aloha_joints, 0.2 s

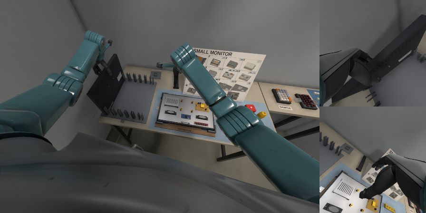R joints 54 -9 -49 68 5 -85 49, 559 50 270, 1 0 -100, 100 0 1, 86, tips 15 -4 124, 21 97 125, 4 97 125. L joints 50 33 -19 54 17 -98 86, 529 488 211, 2 -29 -96, 8 -95 29, 35, tips 15 -22 124, 21 -72 125, 4 -72 125. Torso joints 469. Base. Head 16 58. Camera 92 19 704, 51 14 -85, 27 -96 0
[0.877, 0.583, -0.340, 0.941, 0.290, -1.703, 1.508, 0.37, 0.015, -0.022, 0.124, 0.021, -0.072, 0.125, 0.004, -0.072, 0.125, 0.942, -0.164, -0.856, 1.192, 0.084, -1.482, 0.854, 0.90, 0.015, -0.004, 0.124, 0.021, 0.097, 0.125, 0.004, 0.097, 0.125, 0.469, 0.000, 0.000, 0.000, 0.272, 1.013]

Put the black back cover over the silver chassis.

[0.877, 0.584, -0.339, 0.941, 0.290, -1.703, 1.507, 0.28, 0.015, -0.026, 0.124, 0.021, -0.069, 0.125, 0.004, -0.067, 0.125, 0.942, -0.164, -0.856, 1.192, 0.083, -1.483, 0.854, 0.90, 0.015, -0.004, 0.124, 0.021, 0.097, 0.125, 0.004, 0.098, 0.125, 0.469, 0.000, 0.000, 0.000, 0.273, 1.013]
